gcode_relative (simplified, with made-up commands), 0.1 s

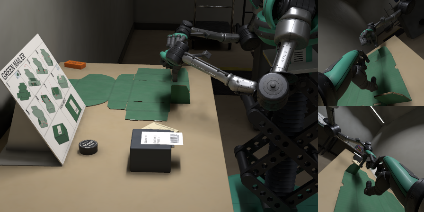R 414 -35 899, 13 70 -70, 12 69 71, 27, tips 17 18 106, 16 76 108, 6 43 75, -10 40 66, -21 39 59. L 434 79 875, 7 -43 -90, -11 89 -44, 34, tips 15 -13 109, 15 -80 111, 6 -44 74, -10 -40 66, -21 -39 60. Base. Camera 452 1759 1446, 2 -92 -39, -100 -3 2

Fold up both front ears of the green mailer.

T1 G91 G1 X0.0 Y0.0 Z0.0 A0.0 B0.0 C0.0 S26.9
T2 G91 G1 X3.9 Y-1.1 Z-6.2 A4.2 B0.8 C-0.2 S33.7
